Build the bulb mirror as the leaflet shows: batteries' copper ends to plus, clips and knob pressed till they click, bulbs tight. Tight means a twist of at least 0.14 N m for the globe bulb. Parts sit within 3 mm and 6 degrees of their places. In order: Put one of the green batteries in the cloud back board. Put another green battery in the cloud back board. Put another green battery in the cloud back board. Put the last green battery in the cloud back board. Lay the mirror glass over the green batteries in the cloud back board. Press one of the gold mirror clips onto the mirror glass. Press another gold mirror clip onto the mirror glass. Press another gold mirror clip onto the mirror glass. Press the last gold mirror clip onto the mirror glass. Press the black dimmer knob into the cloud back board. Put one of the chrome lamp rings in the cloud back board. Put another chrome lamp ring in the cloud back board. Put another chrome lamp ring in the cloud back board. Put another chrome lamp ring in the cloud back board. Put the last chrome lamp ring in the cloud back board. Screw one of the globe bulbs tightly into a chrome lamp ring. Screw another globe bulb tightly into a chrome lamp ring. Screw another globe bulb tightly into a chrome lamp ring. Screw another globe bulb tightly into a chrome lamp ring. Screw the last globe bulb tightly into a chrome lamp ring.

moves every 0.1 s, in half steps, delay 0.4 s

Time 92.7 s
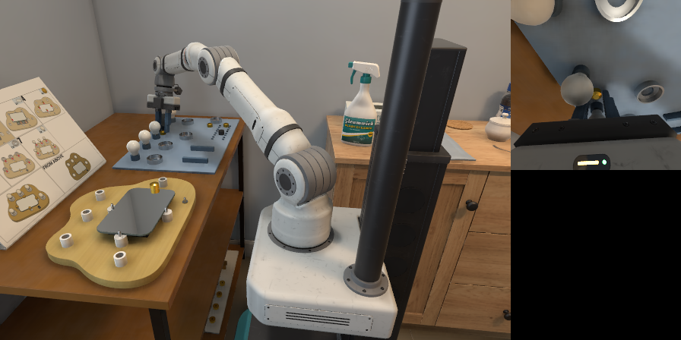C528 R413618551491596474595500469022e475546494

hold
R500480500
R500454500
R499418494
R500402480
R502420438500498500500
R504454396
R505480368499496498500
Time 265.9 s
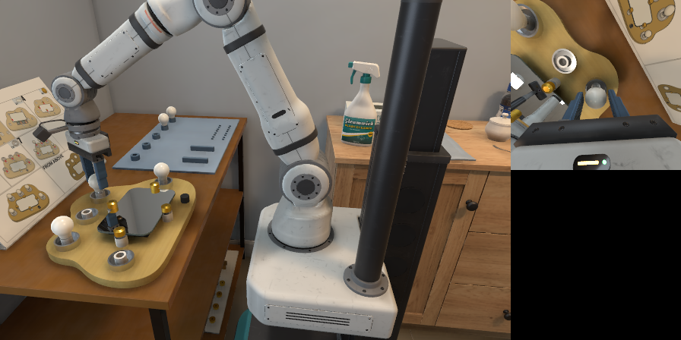C528 R402606433500600500415500553046e485503427

R500500500500388500484
R500500500500472500500
R500500500500564500500
R502500499500616500500
R499500498500628500500
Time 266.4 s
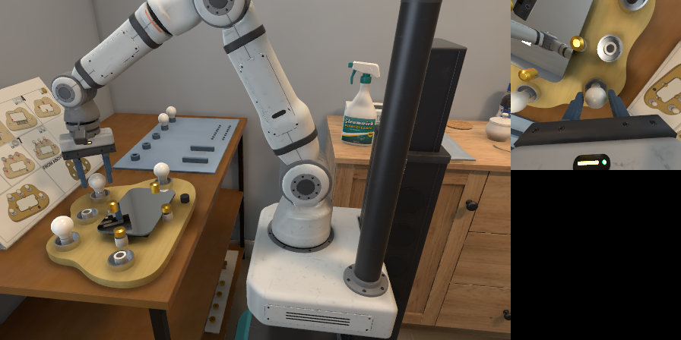C528 R403606433500600500415500447046e485503427

R499500498500628500500
R499500498500628500500
R499500498499628498500
R499500498499628498500
R499500498499628498500
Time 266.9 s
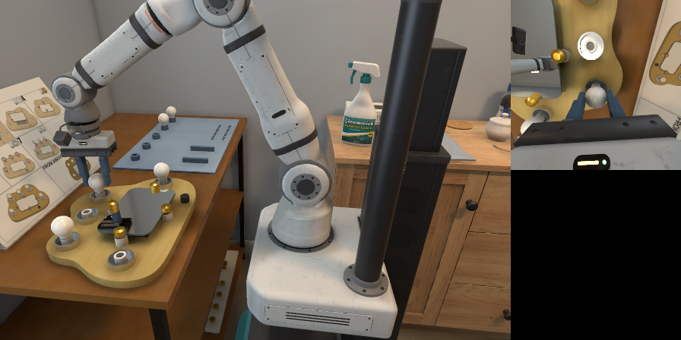C528 R403606433500600500400500508038e485503427

R499500498499628498500
R500500500499628498500
R500500500499628498500
R500500500499630498500
R500500500499628498500
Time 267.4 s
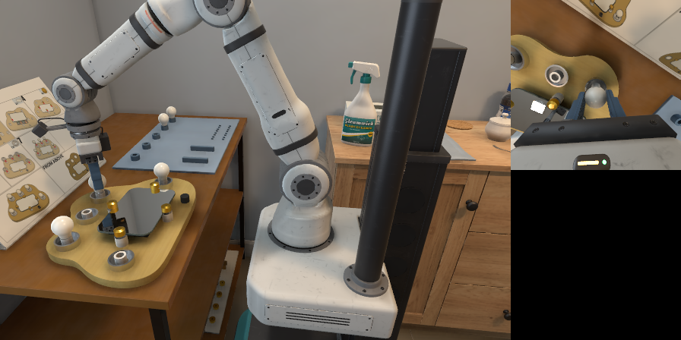C528 R403606433500600501463499593038e485503427

R500500500500628500500
R500500500500628500500
R500500500500628500500
R500500500500628500500
R500500500499628498500
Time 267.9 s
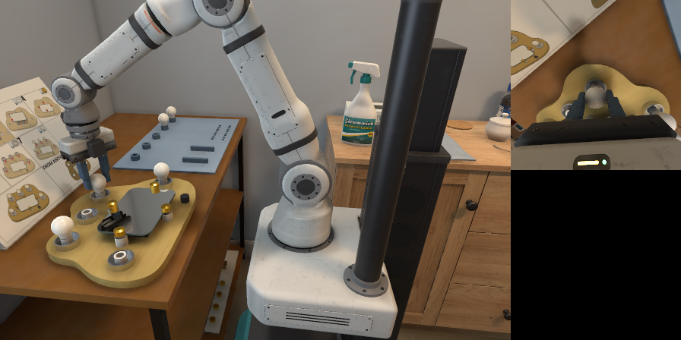C528 R403606433500600500568499573038e485503427

R500500500499628498500
R500500500499628498500
R500500500499628498500
R500500500499628498500
R502500499499620498500
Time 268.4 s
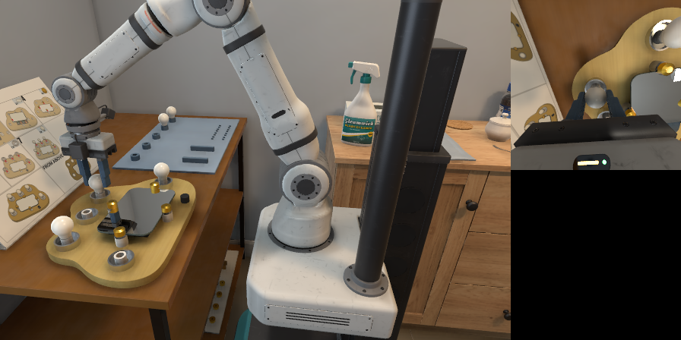C528 R403606433500600500596500471038e485503427

R502500499499578498500
R502500499499534498500
hold
hold
R502500499497450499510
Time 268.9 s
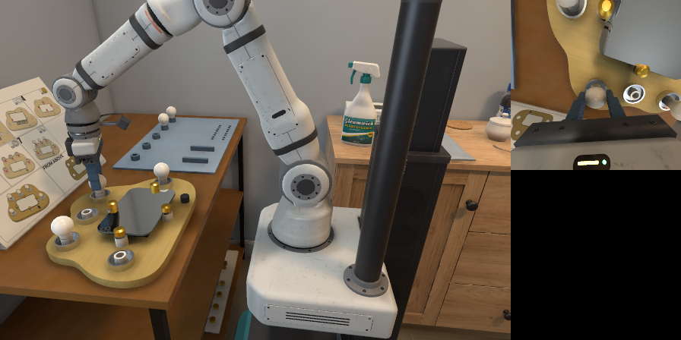C528 R402607433499600500520501402038e485503427

R502500499497402499508
R502500499500378500500
R500498500500376500500
R500498500500376500500
R500500500498376501500
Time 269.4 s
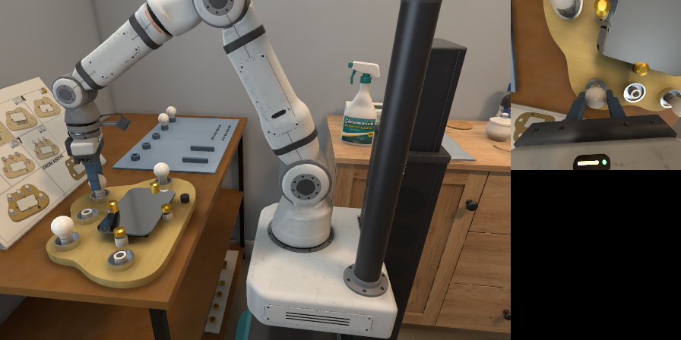C528 R403607433500600500534500406039e485503427

R500500500498376501500
R500500500500376500500
R500500500500376500500
R500500500500374500500
R500498500500374500500
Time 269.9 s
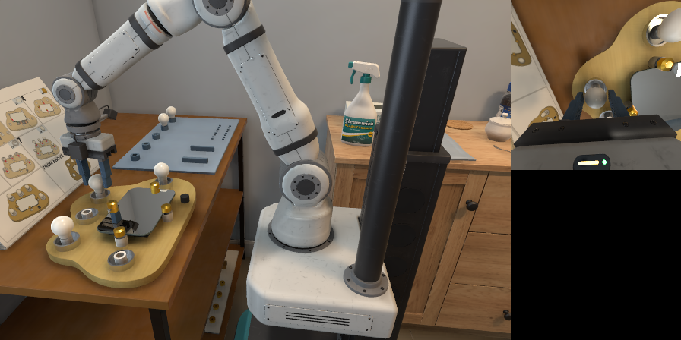C528 R403607433500600500599500486046e485503427

R500498500501376502500
R500500500499376503500
R500500500498376501500
R500500500500376500500
R500500500501376502500
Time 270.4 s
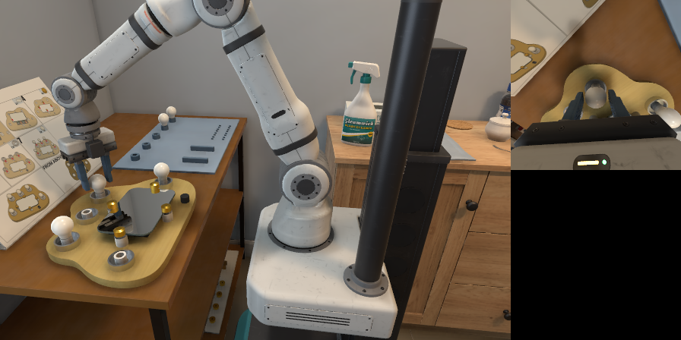C528 R403606433500600500558499582046e485503427

R500500500501376502500
R500500500500376500500
R500500500500376500500
R500498500500392500484
R500498500501474502500
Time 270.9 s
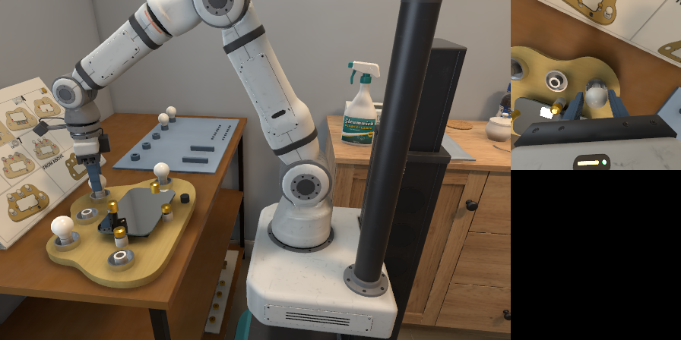C528 R403607433500600500455500589046e485503427

R500500500500564500500
R500502500500616500500
R500502500500628500500
R500502500499628498500
R502502499499628498500
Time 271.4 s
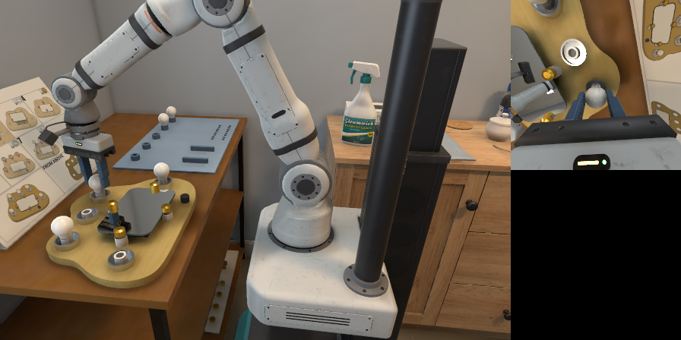C528 R403606433500600500410500543038e485503427

R502502499499628498500
R502502499499628498500
R502502499499628498500
R502502499499624498500
R502502499499602498500
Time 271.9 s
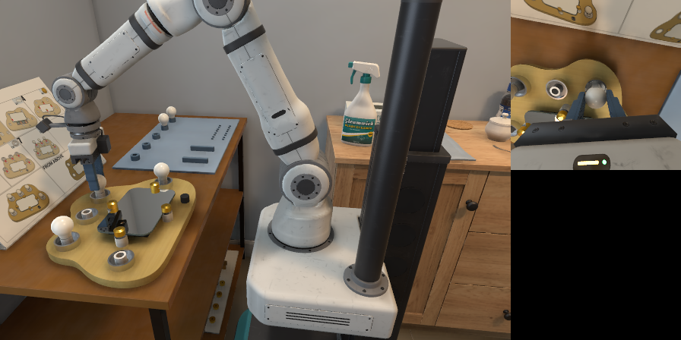C528 R402607433499600500498500600038e485503427

R502500499499574498500
R502500499499560498500
R501500497499556498500
R501500497499556498500
R501500497499556498500
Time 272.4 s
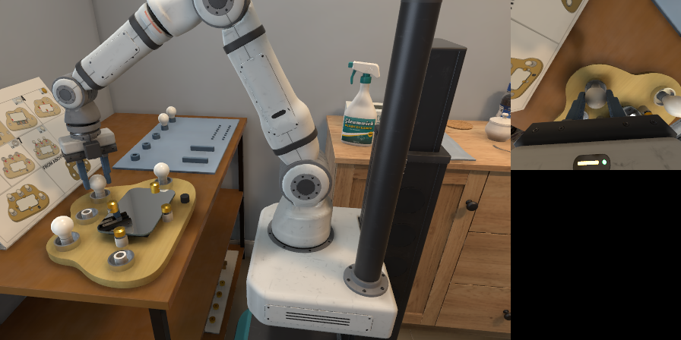C528 R403607434500600501583500555038e485503427

R501500497499556498500
R501500497499556498500
R501500497499556498500
R501500497499554498500
R500500500500482500500
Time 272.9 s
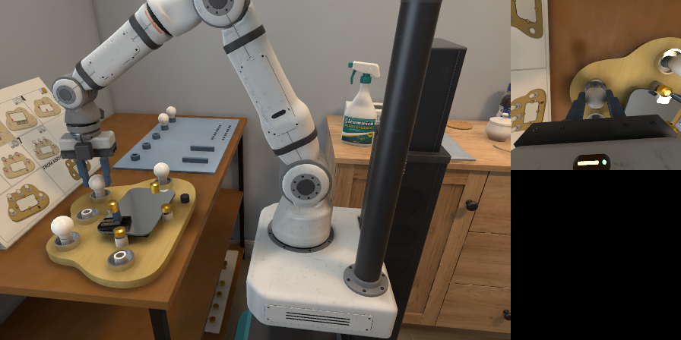C528 R403607434500600501600500509038e485503427

hold
hold
hold
hold
R500500500500498500512
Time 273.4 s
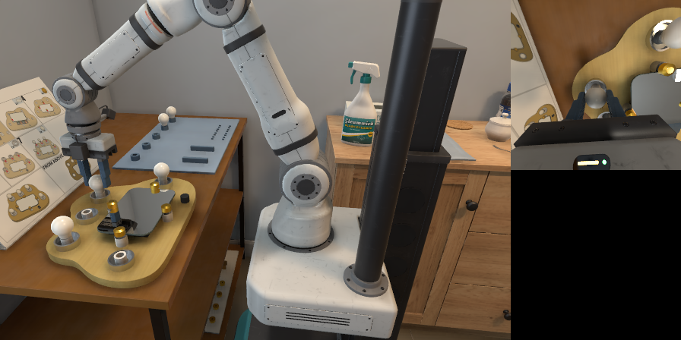C528 R403607434499600501599501490038e485503427

R500498500
hold
hold
hold
hold
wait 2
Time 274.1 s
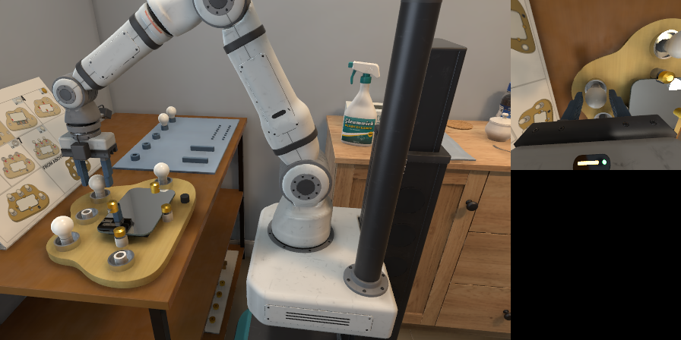C528 R403607434499600501600501493050e485503427

R500478500
R502456504500498500500
R504442529498480501500
R506446560498458501504
R506466597497434499500
R510486620497416499500
R509500633497406499500
R512500636497404499500
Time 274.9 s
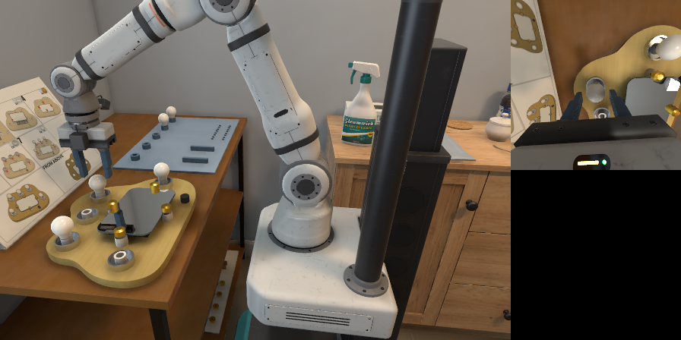C528 R403599435499600500600501498050e488502427

R512500636497406499500
R512500636498406496500
R510500637498404496500
R510500637500404496500
R511502639501404497500
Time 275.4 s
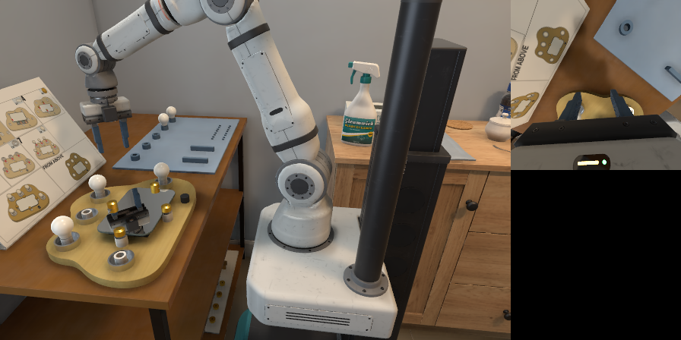C528 R405595465501600497577501563054e487503438

R510500637503404497500
R511500639503404497500
R511500639503406497500
R509502639504406498500
R509500639506404498500
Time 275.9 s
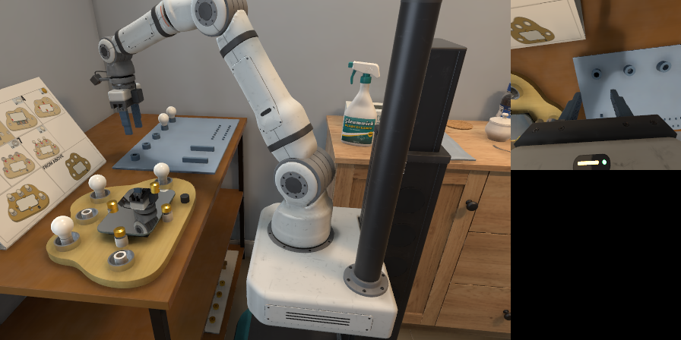C528 R408595500507600499506501600054e481511453

R507500640506404499500
R507500638506406499500
R506500628506412499500
R505502609506424499500
R501516569504452500500
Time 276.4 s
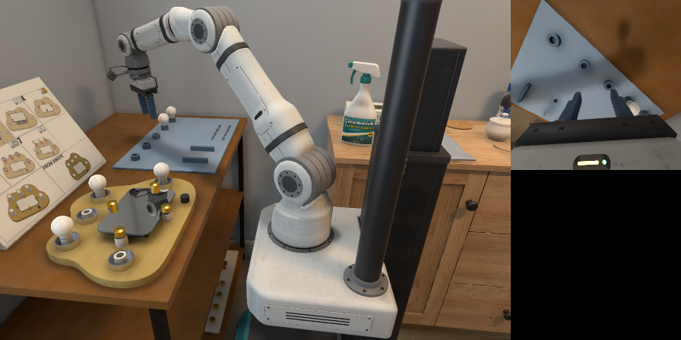C528 R410595535508599507430501572054e475522470

R499528533503478501500
R499522507
R500508500501498502500
hold
hold
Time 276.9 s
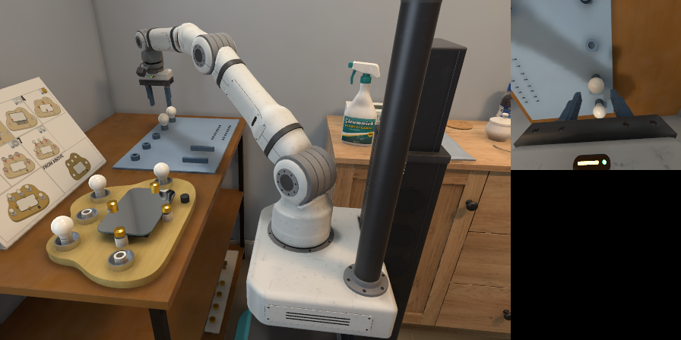C528 R412596563502599513401501512054e473538486

hold
R501514502
R503530501
R503544501
R502544499
R500538500
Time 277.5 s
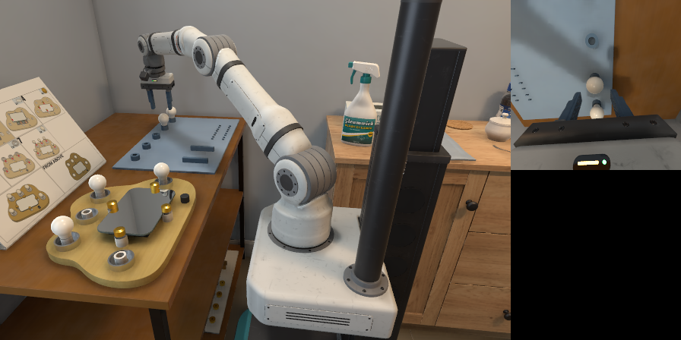C528 R412599564501599514400500509054e473538486

R500528500
R500514500
hold
hold
R500498500500500500460
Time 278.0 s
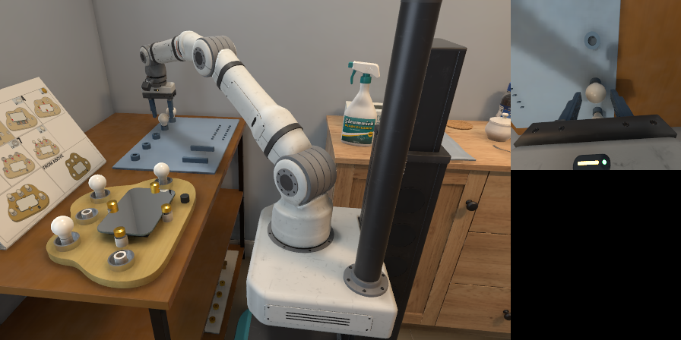C528 R412608565501599514400500509054e473539487

R500500500500500500460
R500500500500500500460
R500500500500500500460
R500500500500500500490
R500500500500500500490
R500500500500500500490
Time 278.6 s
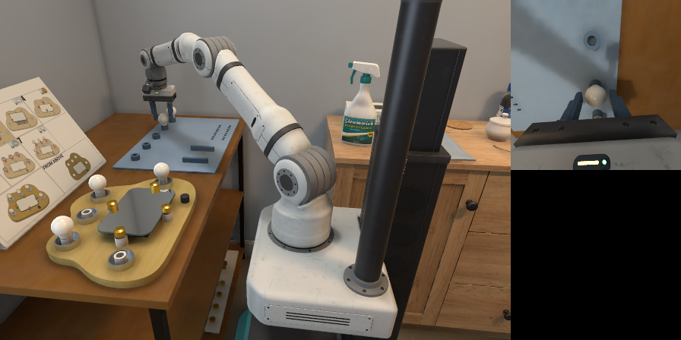C528 R412610565501599514400500509045e473539487

R500500500500500500490
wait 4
R500478500
R500452500
R501418497
R501402491500498500500
R497406458500488500500
R495426417500476500500
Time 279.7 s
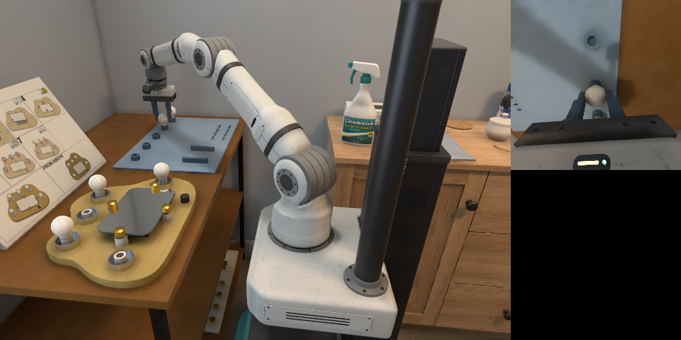C528 R412609565501599514400500509037e473539487

R494456383500468500500
R492482369500464500500
R492500364499462498500
R492500364499462498500
R492500364500462500500
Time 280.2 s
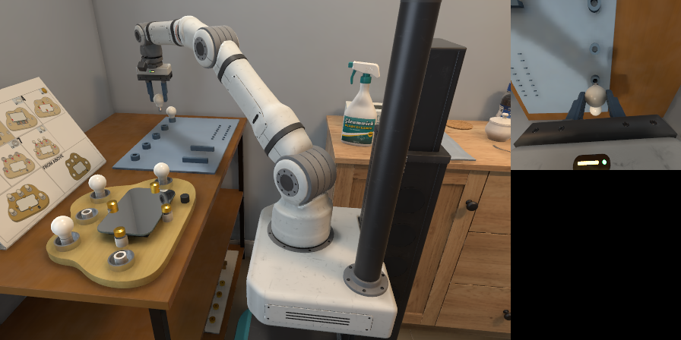C528 R411589557500599514400499501037e476530480

R492500364498462501500
R492500364498462501500
R492498364498462501500
R492498362500462500500
R492500364499462498500
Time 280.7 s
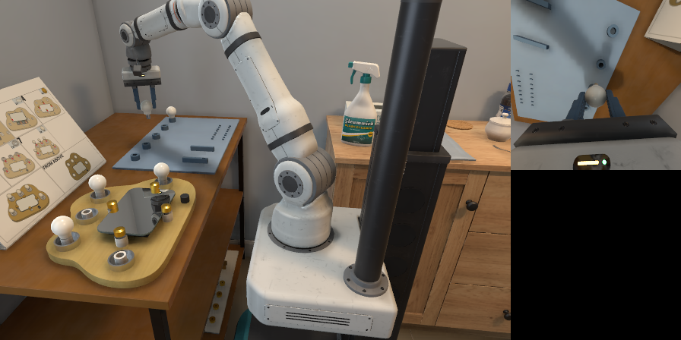C528 R409586523496599514405500468037e484510458

R490500365497462499500
R490500365498462501500
R492498364498462501500
R492500364498462501500
R490500365498462501500
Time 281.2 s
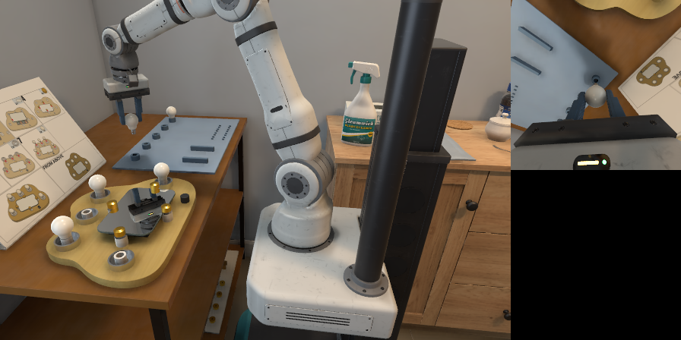C528 R408586488492599512421501439037e493501441

R490500363500462500500
R490498363499462498500
R490500365497462499500
R491502367497462499500
R492510373498464501500
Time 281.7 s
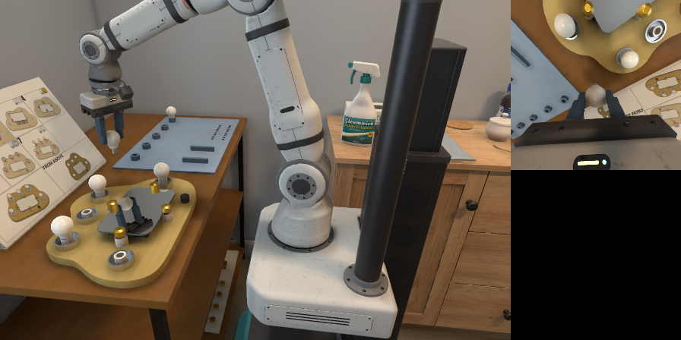C528 R406586454488599508446500416037e500498430

R492536404498472501500
R495564443498484501500
R497568477
R499552492500498500500
R500526500
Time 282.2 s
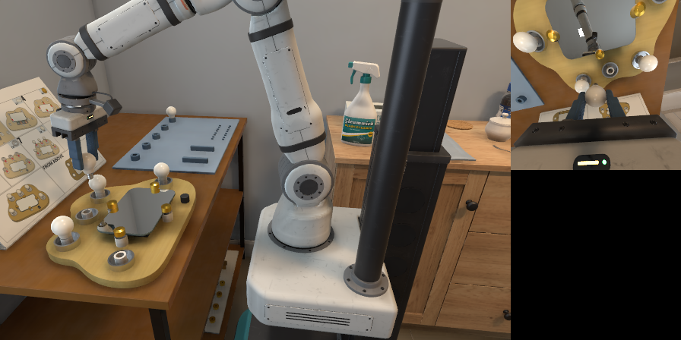C528 R404587420487599504476501403037e500497422

hold
hold
hold
hold
R497502499
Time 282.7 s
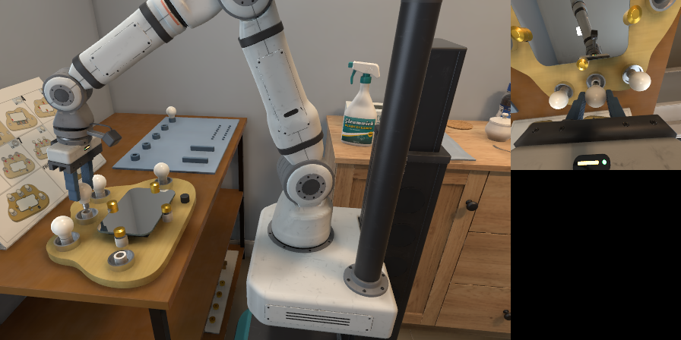C528 R404600412486599502484500401037e495499420

R497504497
R497510497
R499516498
R500520500
R500518500
R500510500
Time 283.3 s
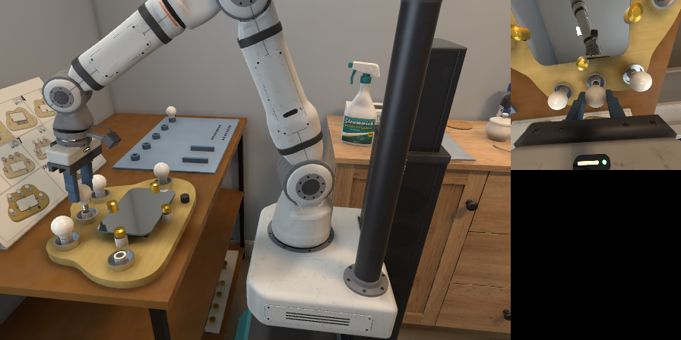C528 R403601412486599502484500401037e494499420

hold
hold
R500500500
hold
hold
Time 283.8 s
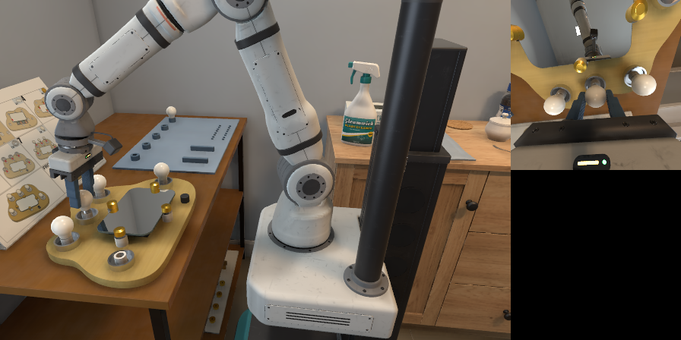C528 R403604411486599502484500401037e492500420

hold
R500500500500500500513
R500502500
hold
R501502502
R501500502498500496500
R502500499498500490500
R501500497497498484500
R502498499497496482500
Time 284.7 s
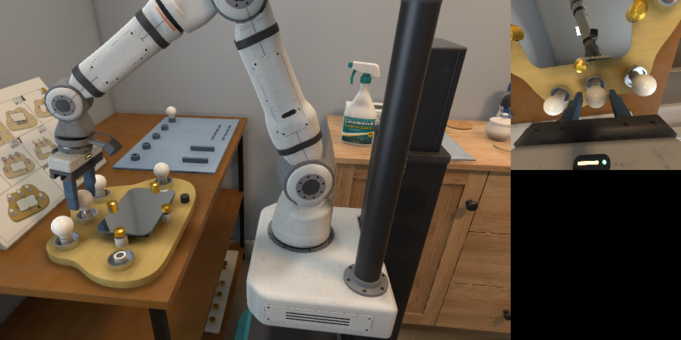C528 R403605411486599502484500401050e492500420

R503498501497498484480
R502500499498498490500
hold
R500500500
hold
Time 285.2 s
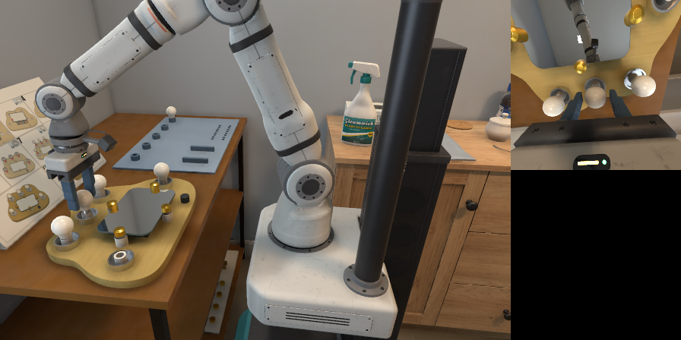C528 R404605411496600501485500401050e488502420

hold
hold
R500500500500500500492
R500500500500520500500
R500500500500564500500
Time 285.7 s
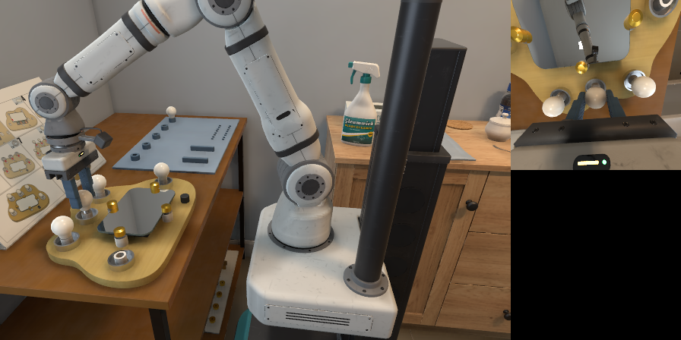C528 R404605411500600500486500401038e486503420

R500502500500606500500
R500502500502624499500
R500502500501628497500
R500502500499628498500
R500502500501628497500
R500502500501628497500
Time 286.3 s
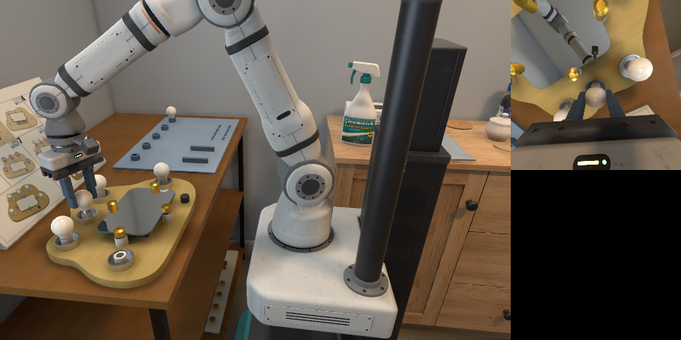C528 R404605411500600500440499420038e487503420

R500502500499628498500
R500502500498628496500
R500502500498628496500
R500502500498628496500
R500502500498628496500
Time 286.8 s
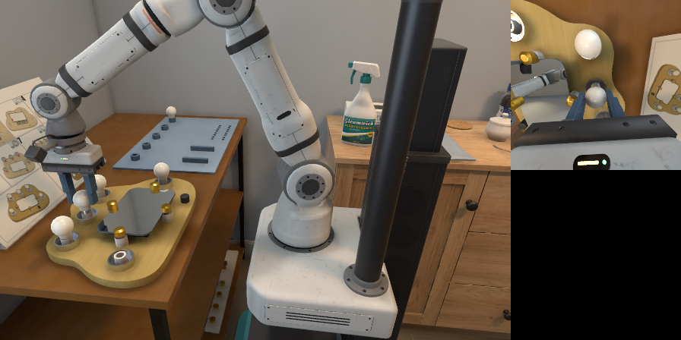C528 R404605411499600500402499519038e487502420

R500502500498628496500
R500502500497628499500
R500502500497628499500
R500502500497628499500
R500502500497628499500
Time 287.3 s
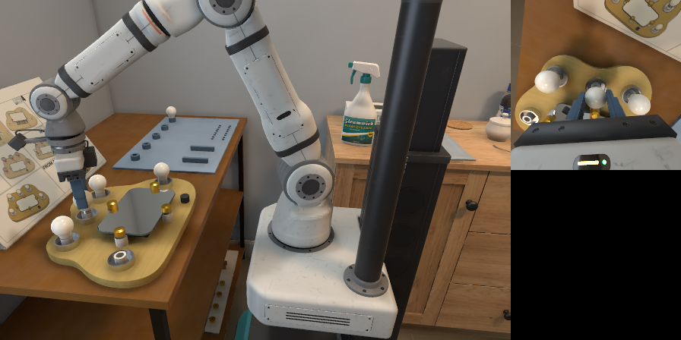C528 R404605411499600501474499597038e487503419

R500502500498628501500
R500502500500628500500
R498502501500628500500
R500502500500628500500
R500502500500628500500
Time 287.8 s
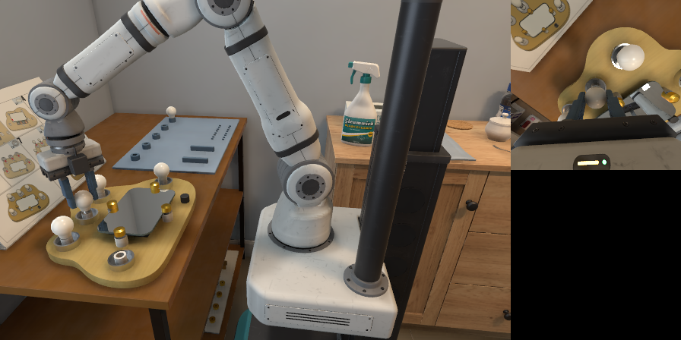C528 R404605411500600501576499566038e486503419

R500502500500628500500
R500502500500628500500
R500502500500628500500
R500502500499610498500
R500500500499564498500
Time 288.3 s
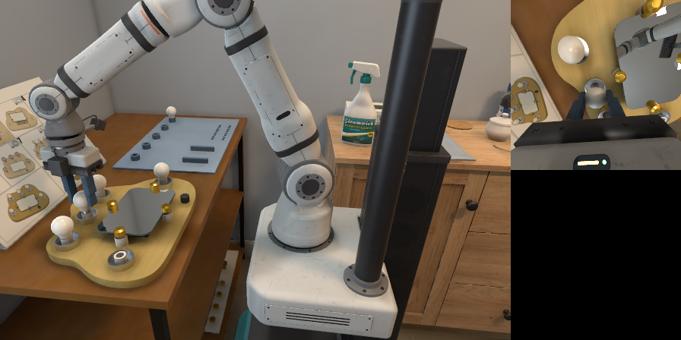C528 R404605411500600500592500461038e486503420

hold
hold
R500500500500450500510
R500500500500400500508
R500500500500374500500
